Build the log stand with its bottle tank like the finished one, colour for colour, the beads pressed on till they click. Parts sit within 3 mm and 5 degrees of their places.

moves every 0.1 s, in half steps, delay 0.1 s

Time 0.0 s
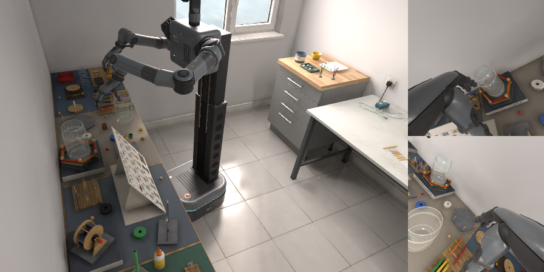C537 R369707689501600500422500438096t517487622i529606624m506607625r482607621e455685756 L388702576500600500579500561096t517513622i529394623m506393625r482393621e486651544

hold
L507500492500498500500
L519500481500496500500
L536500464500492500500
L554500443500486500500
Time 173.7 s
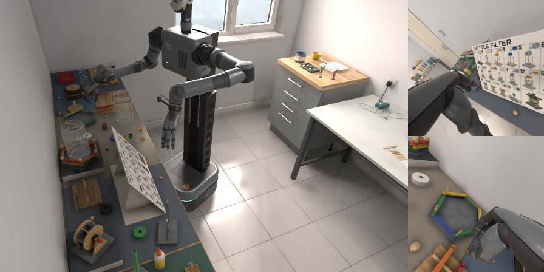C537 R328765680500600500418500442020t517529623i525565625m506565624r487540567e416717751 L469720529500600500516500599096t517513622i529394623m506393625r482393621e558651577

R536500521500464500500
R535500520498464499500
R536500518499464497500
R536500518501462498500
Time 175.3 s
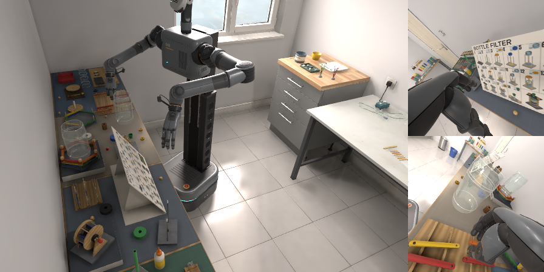C537 R360765697500600499518499402020t517529623i525565625m506565624r487540567e416689775 L469720529500600500516500599096t517513622i529394623m506393625r482393621e558651577

R536502521500462500500
R536508521500462500500
R536518518503464499500
R529532514503470499500
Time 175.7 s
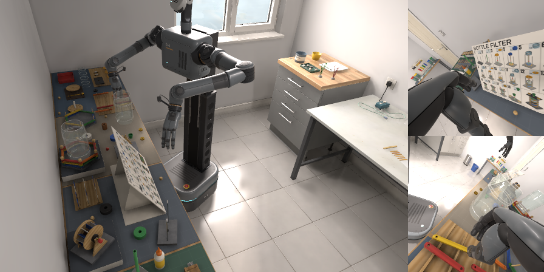C537 R368765701500600499544499410020t517529623i525565625m506565624r487540567e416686776 L470720529500600500516500599096t517513622i529394623m506393625r482393621e558651577

R518544509500480500500
R510548507500490500500
R503542502
R500528500
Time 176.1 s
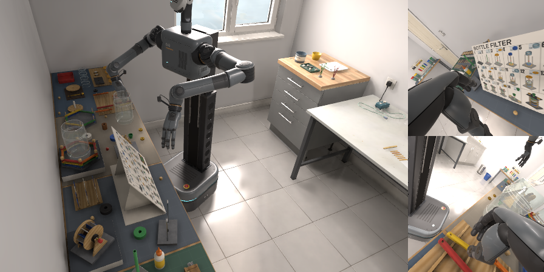C537 R373774704500600500558500419020t517529623i525565625m506565624r487540567e414688775 L469720529500600500516500599096t517513622i529394623m506393625r482393621e558651577

hold
R500502500
hold
hold
R500502500
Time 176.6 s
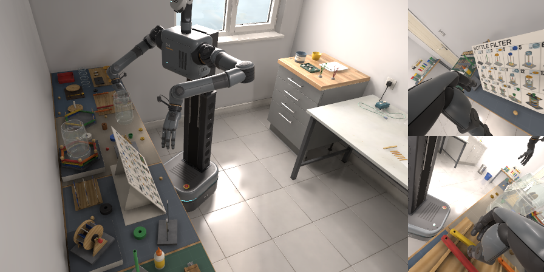C537 R373778704500600500558500419020t517529623i525565625m506565624r487540567e414690774 L470720529500600500516500599096t517513622i529394623m506393625r482393621e558651577

R501506498
R499508497
R499508497
R500510500
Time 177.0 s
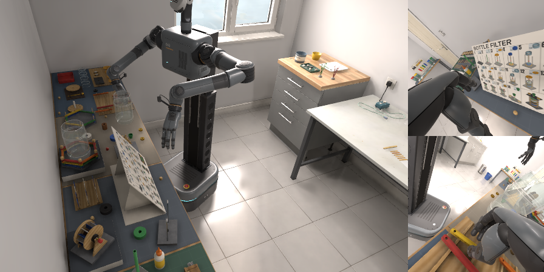C537 R373779703500600500558500419020t517529623i525565625m506565624r487540567e414691773 L470720529500600500516500599096t517513622i529394623m506393625r482393621e558651577

R502510501
R500510500
R500510500
R500510500
